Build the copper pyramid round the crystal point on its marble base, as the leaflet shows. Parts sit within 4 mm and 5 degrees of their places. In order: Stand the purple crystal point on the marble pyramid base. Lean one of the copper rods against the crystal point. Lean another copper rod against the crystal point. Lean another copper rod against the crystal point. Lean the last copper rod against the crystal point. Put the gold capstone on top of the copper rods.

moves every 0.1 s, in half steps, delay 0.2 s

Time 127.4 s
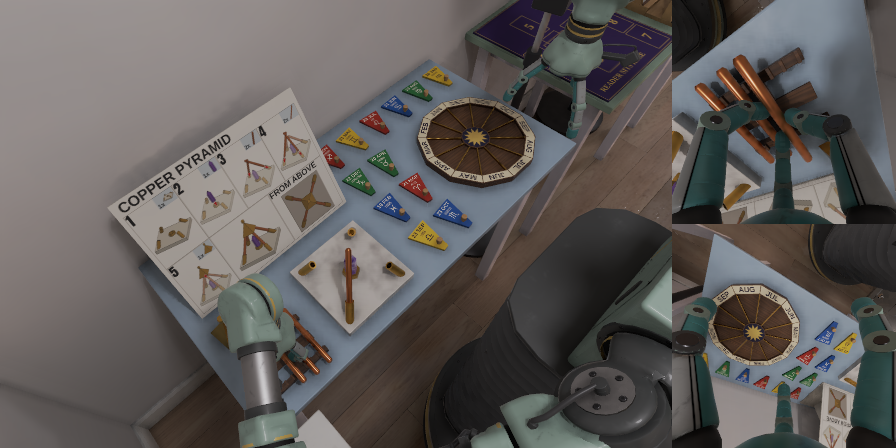C557 R599658417500600500426500433142t500418647i571541647m429541647e668609428 L464707312502600500428501431023t500509645i521487646m479486646e485656246

L523426558493470465500e475456580
L525438562493468463500e479458582
L525448562493468461500e483460581
L525456560495468461500
L527462561495468463500
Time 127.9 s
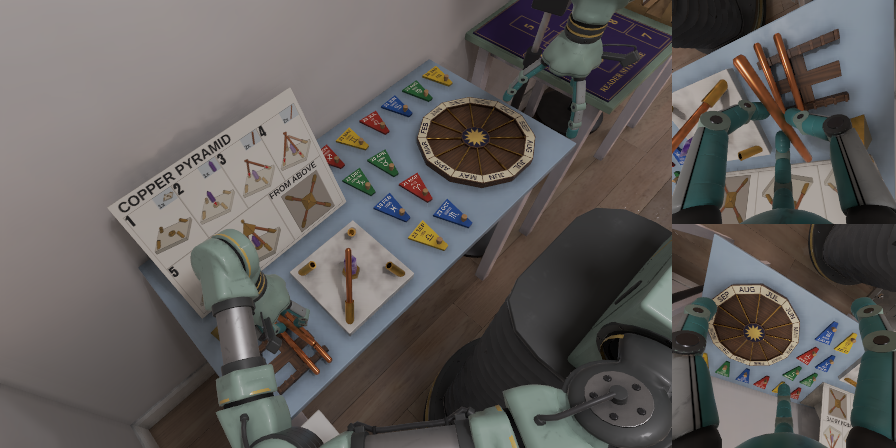C557 R599658417500600500426500433142t500418647i571541647m429541647e668609428 L468693324525597497444512418023t500509645i521487646m479486646e480647260

L529468561495468463500
L529474561493468463500
L529478559493468461500
L531482557493468463500
L533486557495466463500
